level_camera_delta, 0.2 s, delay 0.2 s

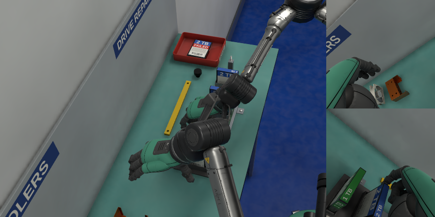R 17 945 708, 1 100 0, -94 0 33, 41, tips 16 12 120, 15 91 124, 6 43 72, -10 40 64, -21 39 57. L -71 771 474, 0 100 0, 95 0 -32, 96, tips 15 12 123, 21 -106 124, 4 -106 125, -13 -107 122, -28 -104 102. Camera 1044, -7 76 65, 100 9 0

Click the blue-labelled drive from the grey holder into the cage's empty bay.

R500481501500500500484t500511497i502480500m500500495r500500495l501500497 L499500500
